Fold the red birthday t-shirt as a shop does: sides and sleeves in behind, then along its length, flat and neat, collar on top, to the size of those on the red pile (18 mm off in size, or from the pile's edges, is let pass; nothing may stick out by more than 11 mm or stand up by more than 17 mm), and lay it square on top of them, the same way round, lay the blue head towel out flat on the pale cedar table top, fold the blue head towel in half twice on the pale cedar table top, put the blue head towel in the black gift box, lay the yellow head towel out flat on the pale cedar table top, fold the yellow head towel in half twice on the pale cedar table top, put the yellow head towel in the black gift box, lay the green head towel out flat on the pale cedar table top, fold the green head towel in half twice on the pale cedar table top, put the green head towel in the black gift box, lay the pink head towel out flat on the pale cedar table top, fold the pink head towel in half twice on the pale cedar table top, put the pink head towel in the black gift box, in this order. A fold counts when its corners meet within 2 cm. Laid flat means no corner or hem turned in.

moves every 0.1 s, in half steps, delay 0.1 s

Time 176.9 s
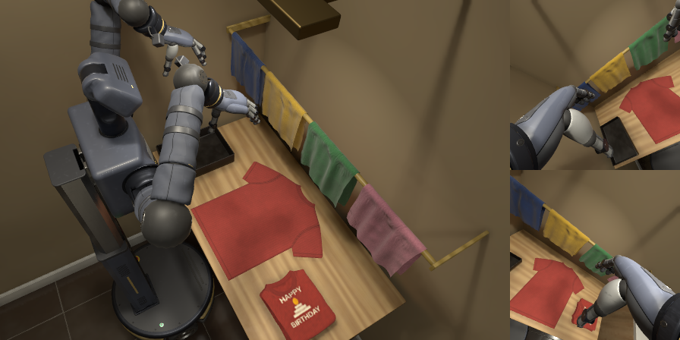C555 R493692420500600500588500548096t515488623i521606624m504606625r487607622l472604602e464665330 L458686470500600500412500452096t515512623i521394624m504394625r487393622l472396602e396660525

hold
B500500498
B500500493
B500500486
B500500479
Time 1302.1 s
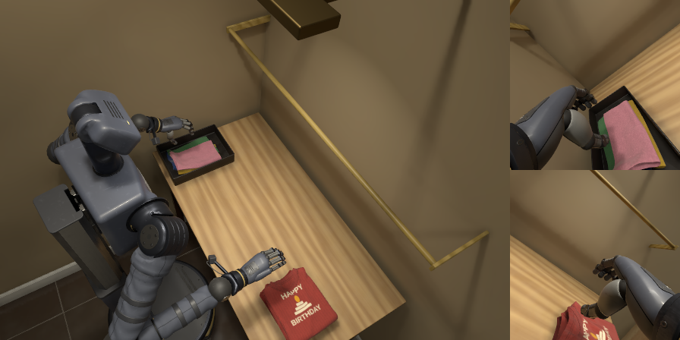C555 R524814372554577535564436542071t515504625i521590626m504590626r488591622l472592608e417785301 L435820517530594516417534455070t515496624i521410625m504410625r488410621l473409609e326791469

R474502466500508500500t500495500i500505500m500505500r500505500l500504498 L457506482508500482500t500504500i500497500
R473502468500506500500t500495500i500504500m500504500r500504500l500504498 L459508483510500483500t500505500i500495500m501495500r500495500l500495498
R475504468500506500500t500495500i500504500m500505500r500504500l500505498 L462510482510500483500t500504500
R478504472500506500500m500503500 L466510484509500485500t500504500i500496500m500496500r500496500l499495498
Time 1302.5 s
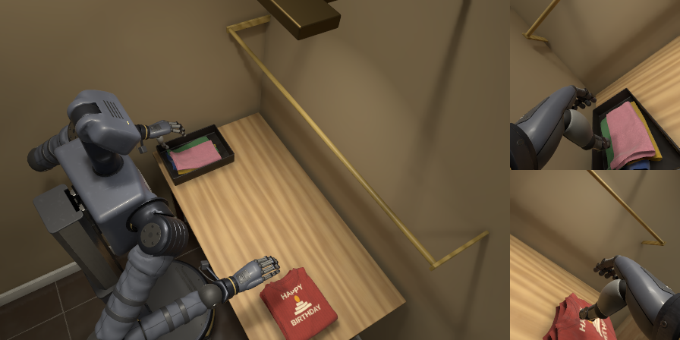C555 R519814364556577532566436538083t515497625i521596626m504596626r487596622l473594607e409778300 L427821513542588523423548458081t515501624i521405626m504405625r488404621l473404607e317784457

R481502475500506500500t500498500i500503500m500503500r500503500l499505498 L470508488506500487500t500504500i500496500m500496500r500496500l499497498
R486502482500504500500 L477506492504500491500t500502500
R490502489500502500500 L485504493503500493500t500501500i500499500r500499500
R496502494500502500500
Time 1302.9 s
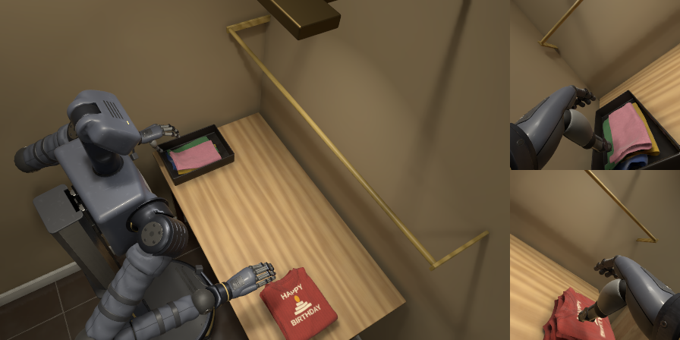C555 R515815360557576530567436536088t515495625i521599626m504598626r487599622l472599605e405773299 L422822511549583527427556460088t515505624i521401625m504401625r487401622l473404607e312778453

L499502497
hold
R500500500
hold
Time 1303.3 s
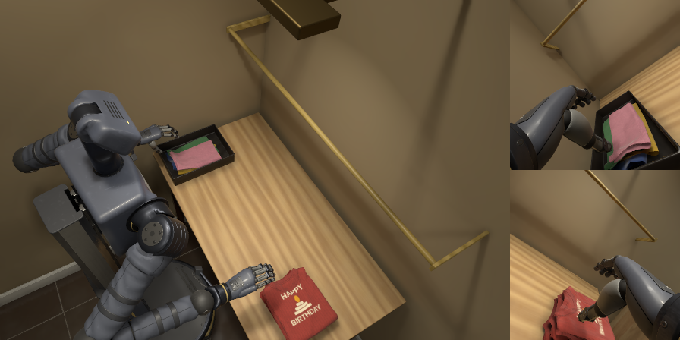C555 R515815360557576530568435536088t515495625i521599626m504598626r487599622l472599605e404774300 L422822511549583527427556460088t515505624i521402626m504401625r487401622l473405607e312778453

hold
hold
hold
hold
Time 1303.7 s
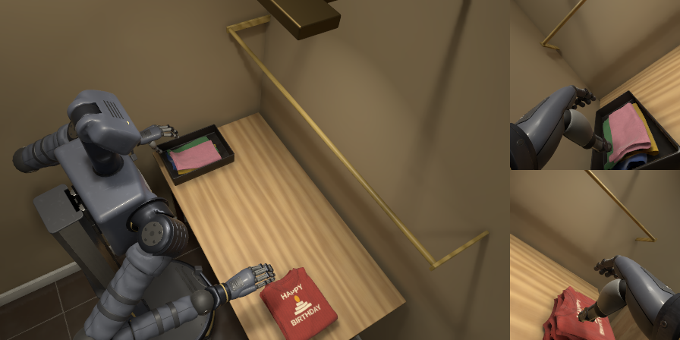C555 R515815360557576530568435536088t515495625i521599626m504598626r487599622l472599605e404773300 L422822511549583527427556460088t515505624i521402626m504401625r487401622l473405607e312778453

hold
hold
hold
hold
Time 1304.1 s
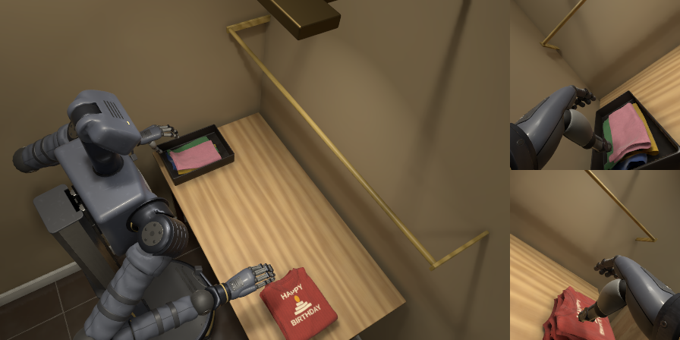C555 R515815360557576530568435536088t515495625i521599626m504598626r487599622l472599605e404773300 L422822511549583527427556460088t515505624i521402626m504401625r487401622l473405607e312778453

done
